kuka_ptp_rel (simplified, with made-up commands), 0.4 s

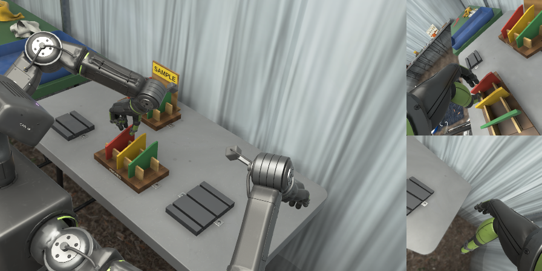R joints 112 81 -71 101 -92 95 -161, 417 -445 243, 0 0 -100, 100 -1 0, 96, tips 15 -12 123, 21 106 124, 4 106 125, -13 107 122, -28 104 102. L joints 127 6 -121 84 111 -108 148, 471 111 145, 0 7 -100, -4 -100 -7, 22, tips 15 -28 124, 24 -66 125, 6 -65 126, -10 -40 64, -21 -39 59. Torso joints 244. Base. Camera -253 -701 945, 65 47 -60, 64 -76 11

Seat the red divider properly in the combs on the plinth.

R: PTP_REL {A1 -0.06, A2 0.14, A3 -0.02, A4 -0.12, A5 0.05, A6 -0.12, A7 -0.21}
L: PTP_REL {A1 -0.37, A2 4.75, A3 -1.66, A4 5.09, A5 -2.96, A6 2.24, A7 0.87}
L: GRIP(22.1)
L: SET_ring({ring_x 0.0, ring_y 0.1, ring_z 1.5})
